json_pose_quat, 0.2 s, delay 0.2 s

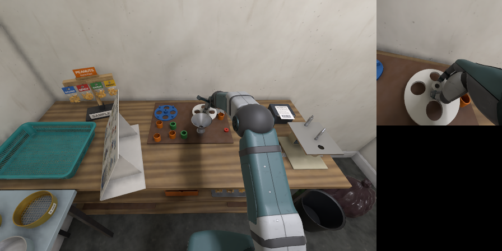R 786 223 77, 8 37 -93, 98 -21 0, 10, tips 15 29 124, 16 65 125, 7 45 63. Base. Camera 20 188 729, 68 12 -72, 18 -98 0
{"arm": {"position": [0.786, 0.223, 0.077], "rotation": [0.121, -0.762, -0.619, -0.149], "gripper": 0.010, "thumb": [0.015, 0.029, 0.124], "index": [0.016, 0.065, 0.125], "middle": [0.007, 0.045, 0.063]}, "base": [0.000, 0.000, 0.000]}

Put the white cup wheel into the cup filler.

{"arm": {"position": [0.771, 0.145, 0.133], "rotation": [0.115, -0.792, -0.580, -0.152], "gripper": 0.000, "thumb": [0.016, 0.043, 0.120], "index": [0.017, 0.052, 0.121]}}
